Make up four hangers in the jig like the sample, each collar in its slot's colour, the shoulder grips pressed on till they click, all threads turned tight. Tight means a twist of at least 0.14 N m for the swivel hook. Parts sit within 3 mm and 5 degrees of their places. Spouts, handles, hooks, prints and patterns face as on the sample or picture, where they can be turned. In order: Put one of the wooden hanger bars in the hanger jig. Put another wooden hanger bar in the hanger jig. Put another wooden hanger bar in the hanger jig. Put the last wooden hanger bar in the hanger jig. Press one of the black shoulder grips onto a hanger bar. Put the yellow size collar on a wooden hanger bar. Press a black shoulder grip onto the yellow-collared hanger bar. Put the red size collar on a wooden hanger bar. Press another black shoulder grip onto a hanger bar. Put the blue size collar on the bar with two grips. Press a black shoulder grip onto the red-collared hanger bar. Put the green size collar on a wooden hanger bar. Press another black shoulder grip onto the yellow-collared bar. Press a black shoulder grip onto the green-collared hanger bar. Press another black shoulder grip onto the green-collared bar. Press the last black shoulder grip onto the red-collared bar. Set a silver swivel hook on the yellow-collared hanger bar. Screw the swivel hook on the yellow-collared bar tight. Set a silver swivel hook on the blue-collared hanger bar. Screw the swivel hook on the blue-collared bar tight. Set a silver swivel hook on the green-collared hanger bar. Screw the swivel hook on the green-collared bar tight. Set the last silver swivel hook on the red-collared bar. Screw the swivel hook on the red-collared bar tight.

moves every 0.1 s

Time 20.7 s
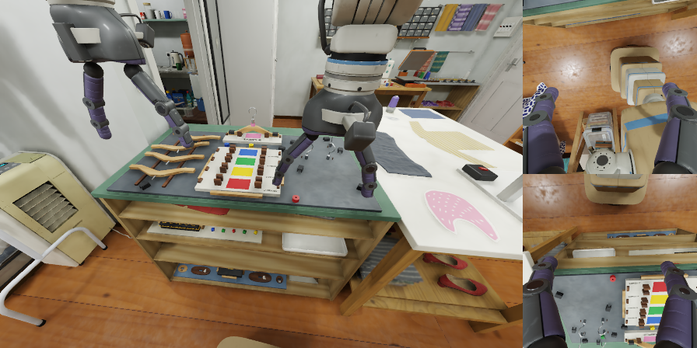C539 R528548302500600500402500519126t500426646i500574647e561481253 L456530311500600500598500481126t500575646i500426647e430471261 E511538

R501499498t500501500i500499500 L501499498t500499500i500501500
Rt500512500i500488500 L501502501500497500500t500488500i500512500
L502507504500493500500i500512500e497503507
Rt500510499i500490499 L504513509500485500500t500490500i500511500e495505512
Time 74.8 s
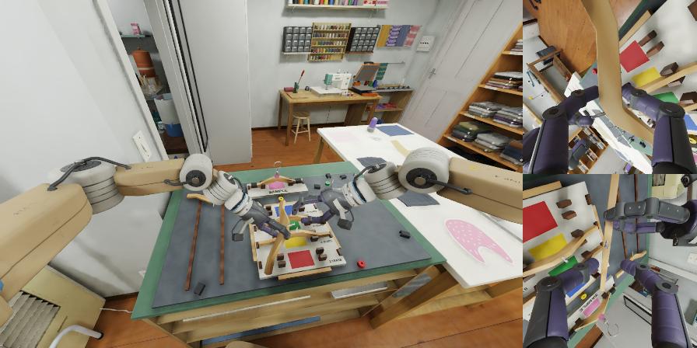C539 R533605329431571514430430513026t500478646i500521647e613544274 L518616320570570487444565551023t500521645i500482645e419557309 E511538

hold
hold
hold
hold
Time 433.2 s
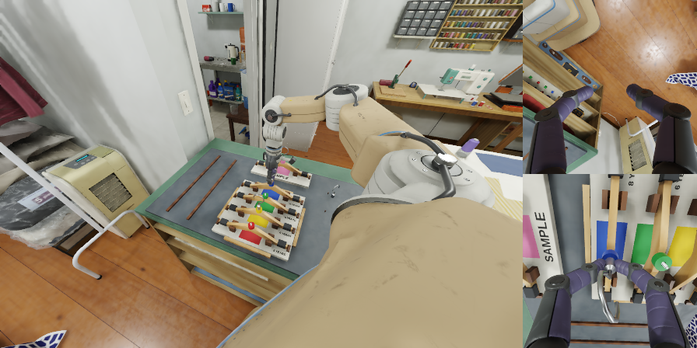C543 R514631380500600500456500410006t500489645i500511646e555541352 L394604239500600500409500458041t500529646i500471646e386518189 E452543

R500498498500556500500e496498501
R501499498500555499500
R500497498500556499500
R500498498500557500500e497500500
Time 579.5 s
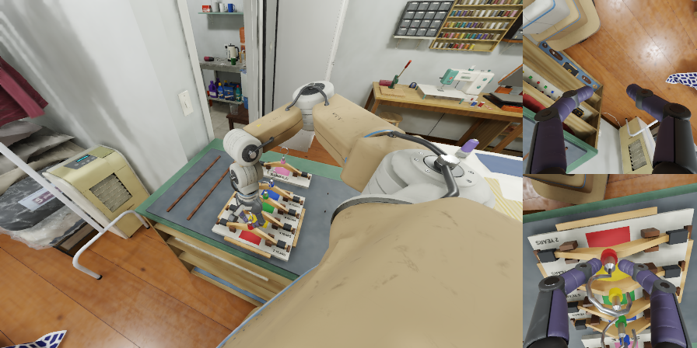C543 R494632329500600501414500551020t500482646i500518646e536540351 L394604239500600500409500458041t500529646i500471646e387518190 E452543

R501499498500453500500e497495500
R501499499500447500500
R501499499500444500500
R501498499500442500500
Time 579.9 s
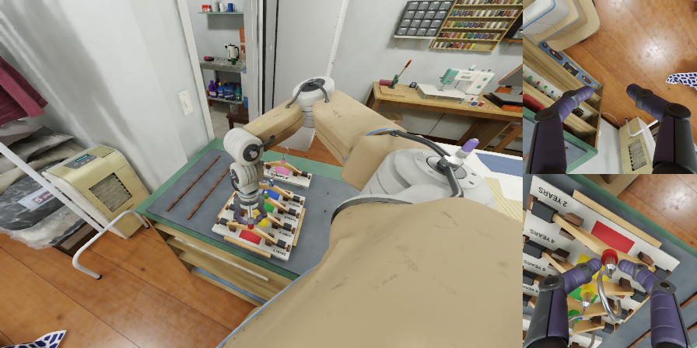C543 R494631329500600500402500481020t500482646i500518646e535538351 L394604239500600500409500458041t500529646i500471646e387518189 E452543

R501499499500442499500e496494500
R501499499500443499500
R500498499500442500500
R501498499500442500500
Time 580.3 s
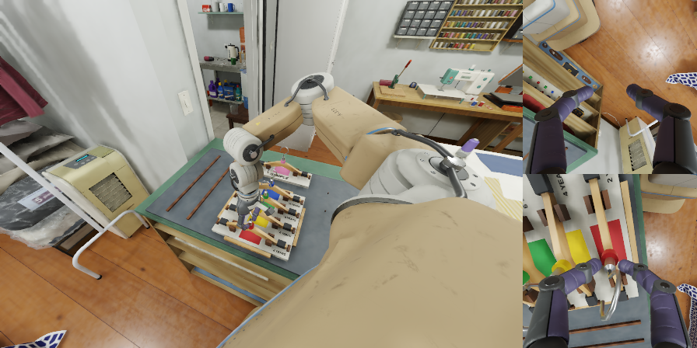C543 R494631329500600500446500416020t500482646i500518646e535536351 L394604239500600500409500458041t500529646i500471646e387518189 E452543

R501499499500442500500e496494499
R501499499500442500500
R500498499500442500500
R500499499500441500500
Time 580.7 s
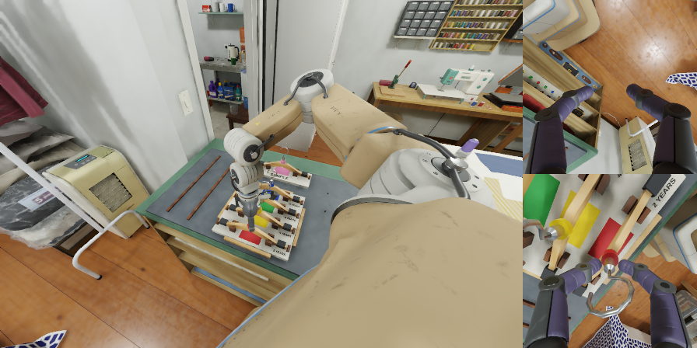C543 R494631329500600500526500404020t500482646i500518646e534534351 L394604239500600500409500458041t500529646i500471646e387518190 E452543

R500499499500443500500
R501499499500443500500e495494498
R501498499500442500500
R501498499500443500500
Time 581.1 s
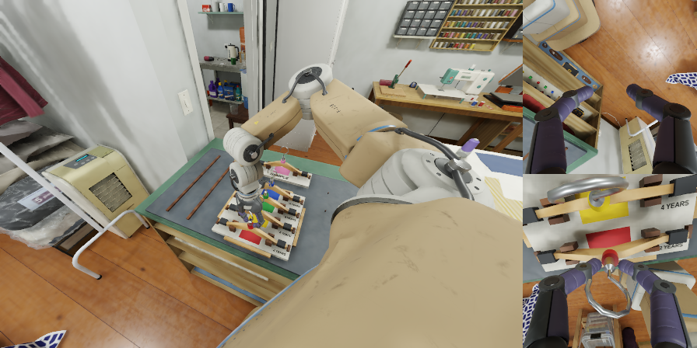C543 R494631329500600500588500453020t500482646i500518646e533532350 L394603239500600500409500458041t500529646i500471646e387518189 E452543

R501498499500442500500
R501499499500442500500
R501499499500442501500
R500499499500443501500
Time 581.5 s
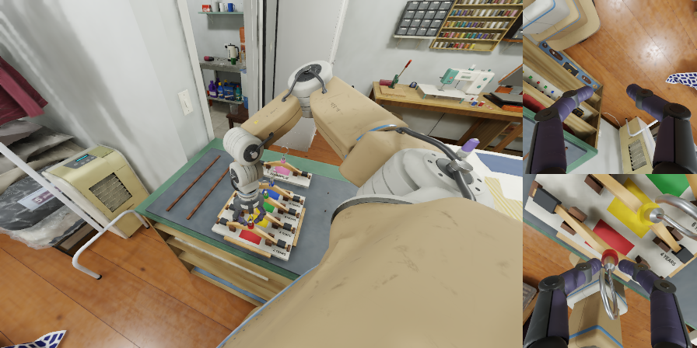C543 R494631329500600500594500533020t500482646i500518646e532531350 L394603239500600500409500458041t500529646i500471646e387518189 E452543

R501498499500449500500
R501498499500456500500
R501499499500474500500
R501499499500490500500
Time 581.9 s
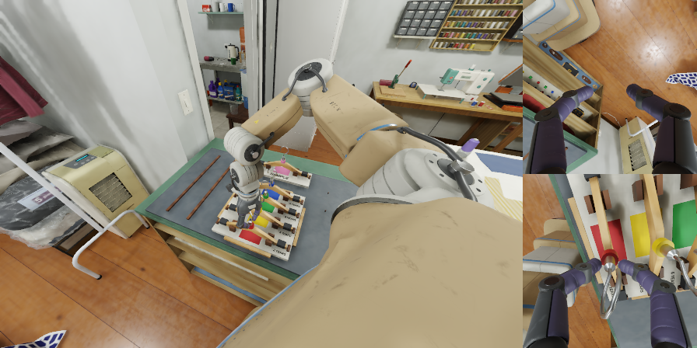C543 R494631329500600500560500580020t500482646i500518646e532530350 L394603239500600500409500458041t500529646i500471646e387518189 E452543

hold
hold
R499499499501499500500t500504500i500496500
R499499499501498500500
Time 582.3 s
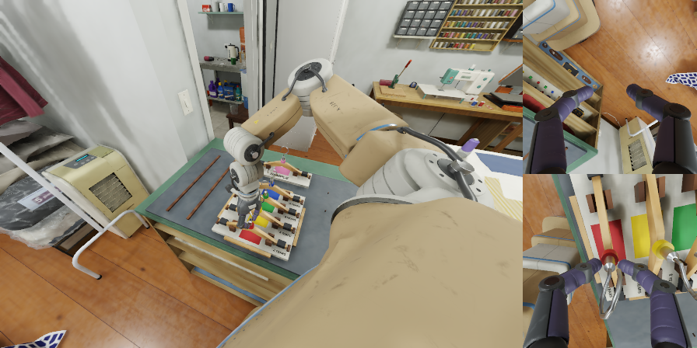C543 R494631329500600500558500582018t500483646i500518646e532530350 L394603239500600500409500458041t500529646i500471646e387518189 E452543

Rt500504500i500495500
Rt500504500i500495500
R501500499t500504500i500495500
Rt500505498i500492497
Rt500517492i500474486
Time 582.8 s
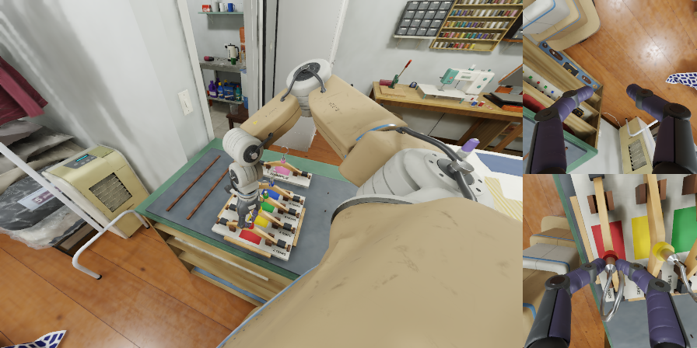C543 R493631329500600501557499582009t500487646i500513647e531530350 L394603239500600500409500458041t500529646i500471646e387518189 E452543

R500499499500503500500t500527483i500460472
R500499499500517500500t500530480i500456467
R500499499500534501500t500530481
R501498499500547501500
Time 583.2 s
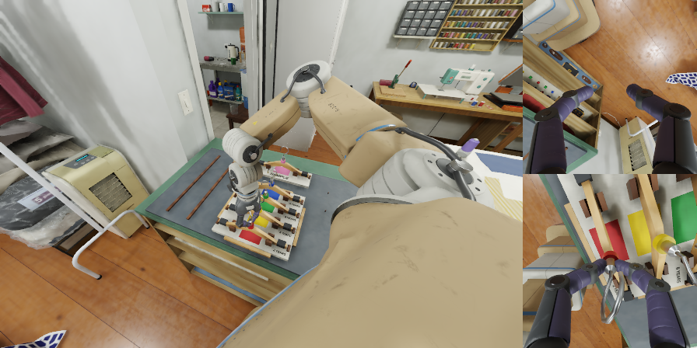C543 R493631329500600501575500567006t500489644i500512646e532531350 L394603239500600500409500458041t500529646i500471646e387518189 E452543

R501498499500553500500
R500499499500557500500
R500499499500557500500
R501499499500557501500
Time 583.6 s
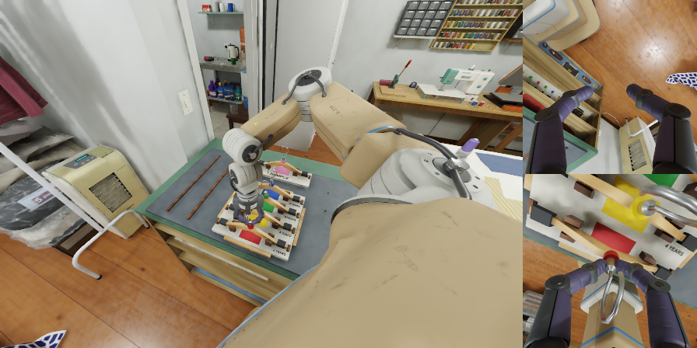C543 R493631329500600500600500495006t500489644i500512646e533534351 L394603239500600500409500458041t500529646i500471646e387518189 E452543

R501498500500558501500e502504500
R501498499500559500500
R500498499500558500500
R500499499500557500500
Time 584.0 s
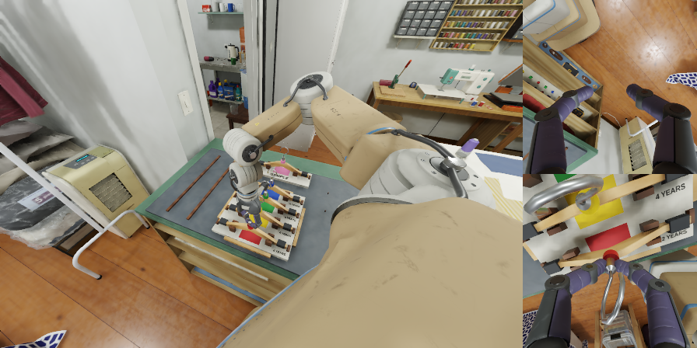C543 R493632329500600500564500423006t500489644i500512646e534536351 L394604239500600500409500458041t500529646i500471646e387518189 E452543

R500499499501557501500e501503501
R501499500501558500500
R501498500500558500500
R501498499500558500500
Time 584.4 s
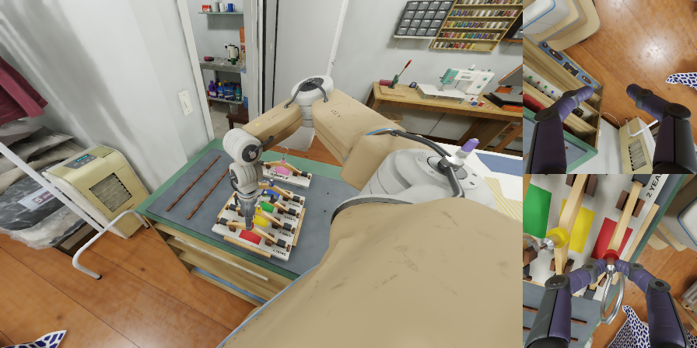C543 R493632329500600500487500401006t500489644i500512646e535538351 L394604239500600500409500458041t500529646i500471646e387518190 E452543

R501499499500556500500e500503500 Le500501502
R501499499500556500500
R500499499500557500500e499501500
R500499499500558500500e497495500
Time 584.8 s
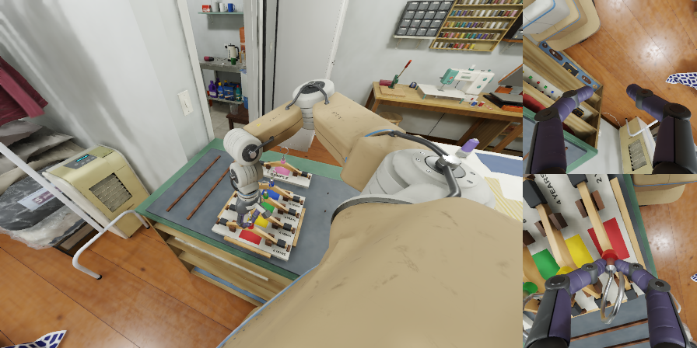C543 R494632329500600500420500440006t500489644i500512645e535539351 L394604239500600500409500458041t500529646i500471646e387518190 E452543

R500498499501558500500
R500498499501557500500
R501499498500557500500
R501499499500552501500e500502501
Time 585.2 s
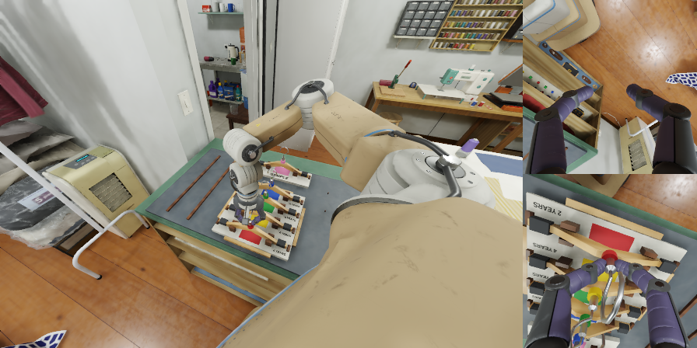C543 R493632329500600500402500519006t500489644i500512645e535539351 L394604240500600500409500458041t500529646i500471646e387518190 E452543

R501499499500543500500
R500499499500526500500
R500498499500511500500
hold
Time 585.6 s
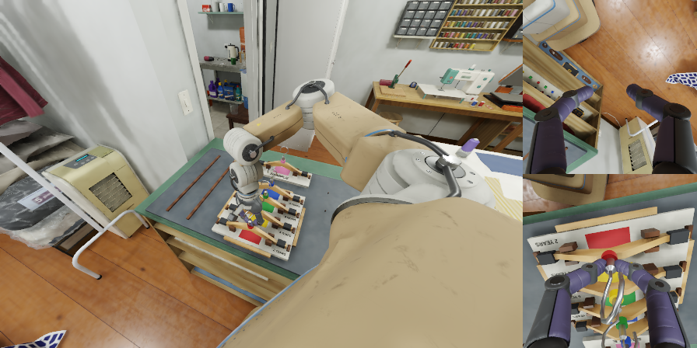C543 R493631329500600500418500557006t500489644i500511645e535539351 L394603239500600500409500458041t500529646i500471646e387518189 E452543

R501499499
hold
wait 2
Rt500516492i500475487
R500498499t500499500i500499500
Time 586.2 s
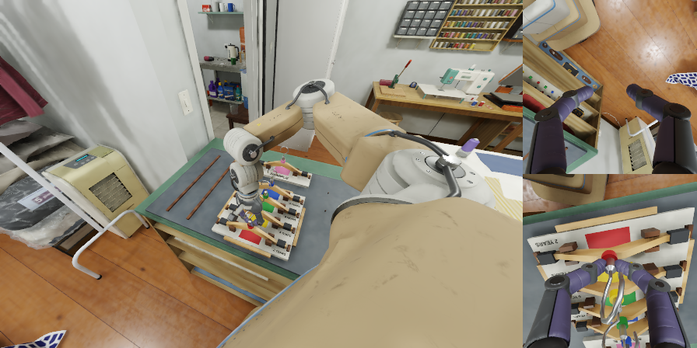C543 R493631329500600500417500557007t500489645i500512646e536539351 L394603239500600500409500458041t500529646i500471646e387518189 E452543

Rt500498500i500502500
Rt500497500i500504500
hold
hold
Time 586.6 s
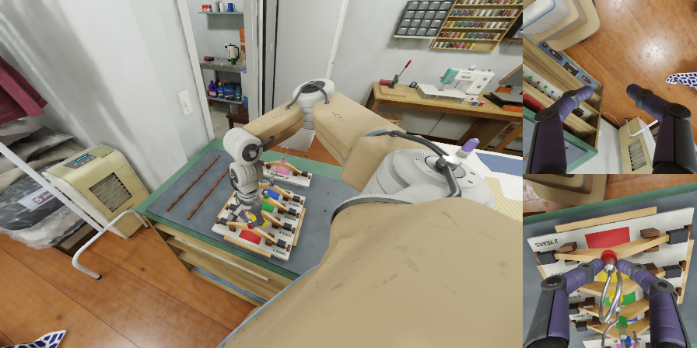C543 R493631329500600500417500557014t500485645i500515646e535539351 L394603239500600500409500458041t500529646i500471646e387518189 E452543

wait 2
R501498499
hold
R501498499500491500500
R501498499500475500500
R501498499500459500500
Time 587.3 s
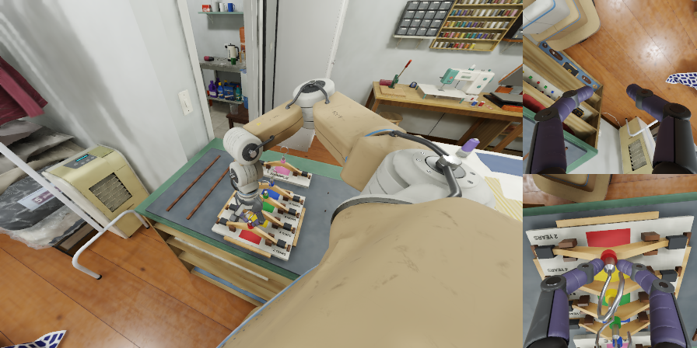C543 R493631329500600500410500543015t500485645i500516646e536539351 L394603239500600500409500458041t500529646i500471646e387518189 E452543

R501498499500449500500
R501499499500444500500e496494499
R500499498500443500500
R500498499500442500500t500499500i500501500
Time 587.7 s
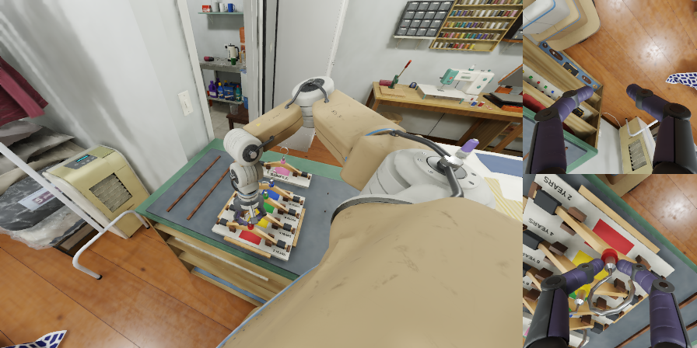C543 R493632329500600500405500469015t500485645i500516646e535538351 L394604240500600500409500458041t500529646i500471646e387518190 E452543

R501499499500442500500t500498500i500502500
R501499499500442500500
R501499499501444500500t500498501e497494500
R501498499501442500500
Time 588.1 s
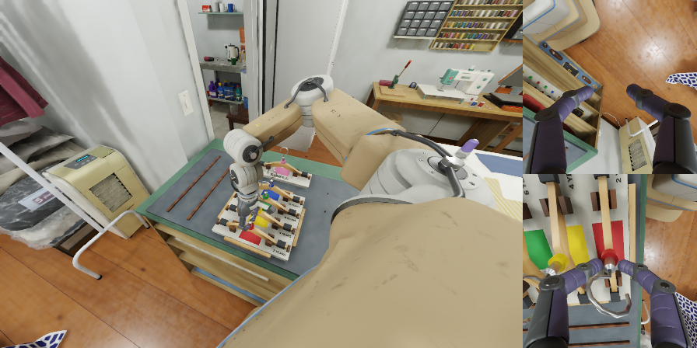C543 R493632329500600500458500409018t500483645i500518646e534536351 L394604239500600500409500458041t500529646i500471646e387518189 E452543

R500498499500443500500i500501501
R500498499500443500500t500499500
R501499499500442500500e495494498
R501499499500443500500
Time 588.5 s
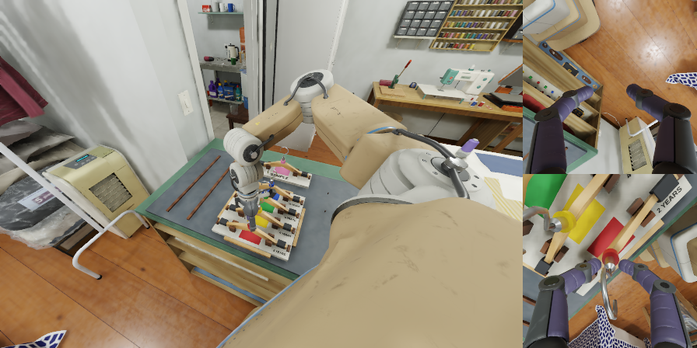C543 R494631329500600500538500407021t500481646i500519647e534534351 L394604239500600500409500458041t500529646i500471646e387518189 E452543

R500499499500442500500
R501498499500443500500
R501498499500442500500
R501499499500443500500e495495498
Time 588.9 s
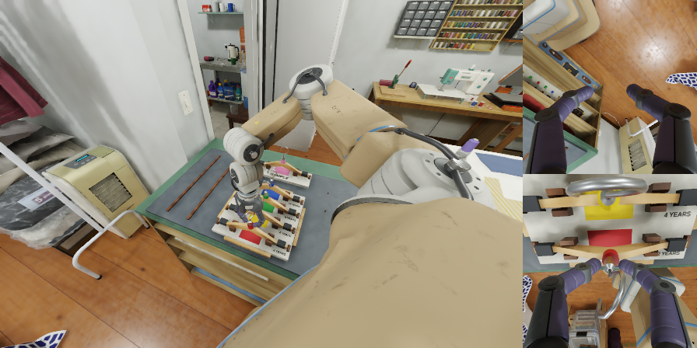C543 R494631329500600500593500464021t500481646i500519647e533532350 L394604239500600500409500458041t500529646i500471646e387518189 E452543

R500499499501442500500
R501498499501443500500
R501498499500442500500e500503500
R501499499500446500500
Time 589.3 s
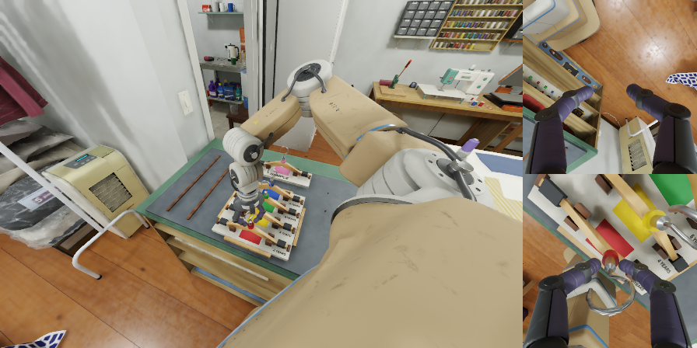C543 R493631329500600501590500545021t500481646i500519647e532531350 L394603239500600500409500458041t500529646i500471646e387518189 E452543

R501499499500452500500
R501499499500464500500
R500499499500482500500
hold
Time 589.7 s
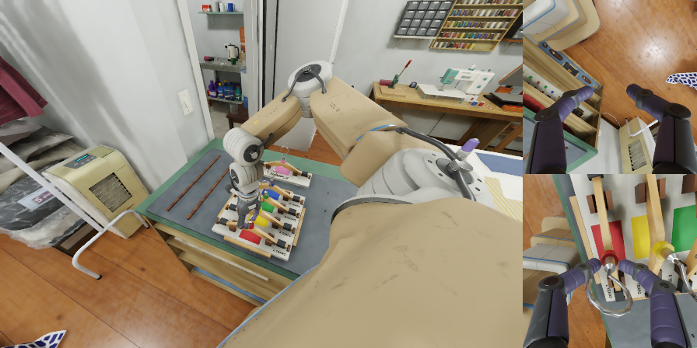C543 R493631329500600500557500582021t500481646i500519647e532531350 L394603239500600500409500458041t500529646i500471646e387518189 E452543

hold
hold
R501498499500500500500t500505500i500494500
R501498498499499500500
R501499498t500505500i500494499
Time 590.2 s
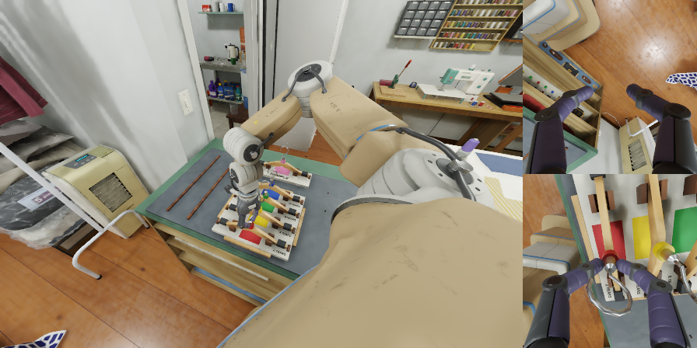C543 R493631329500600500556500583012t500485646i500514647e532531350 L394603239500600500409500458041t500529646i500471646e387518189 E452543

R501500499t500505500i500494499
Rt500501500i500499499
R501500499500503500500t500511495i500481492
R501500499500517500500t500523487i500465478
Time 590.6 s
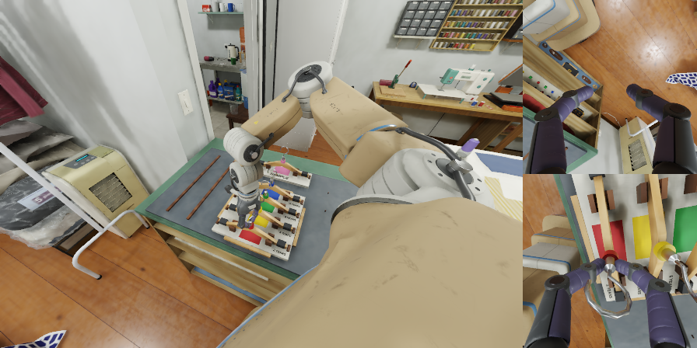C543 R493631329500600499559500581007t500488646i500512646e532531350 L394603239500600500409500458041t500529646i500471646e387518189 E452543

R501499499500533500500t500531480i500455467
R501499499500547500500
R501499499500554500500e498503499
R500498499500557500500
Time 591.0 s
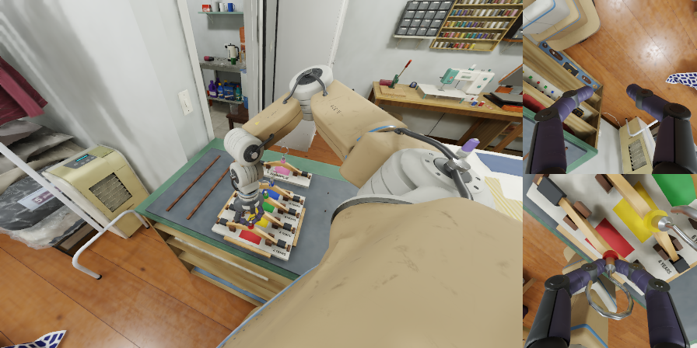C543 R494632329500600499597500526006t500489645i500511646e533533350 L394603239500600500409500458041t500529646i500471646e387518189 E452543

R500498499500558500500
R501499499500557500500
R501499499500557500500
R501498499500558499500e499503500
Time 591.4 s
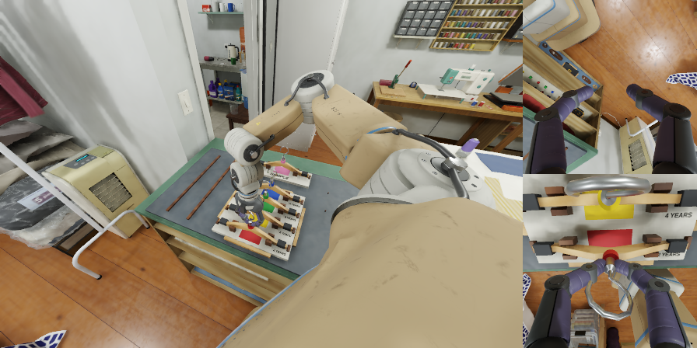C543 R494632329500600499584500446006t500489645i500511646e534535351 L394603239500600500409500458041t500529646i500471646e387518189 E452543

R500498499500558499500
R500499500501557500500
R501499500501557500500
R501499499500558500500e501503501
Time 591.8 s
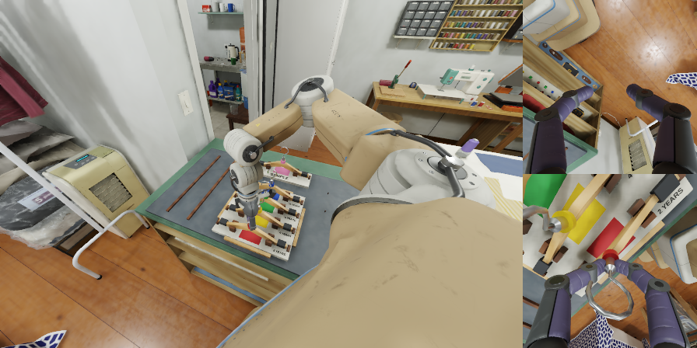C543 R493632329500600500519500402006t500489645i500511646e535537351 L394604239500600500409500458041t500529646i500471646e387518189 E452543

R501498499500558500500
R501498499500558500500
R501499499500559500500
R501499499500558500500
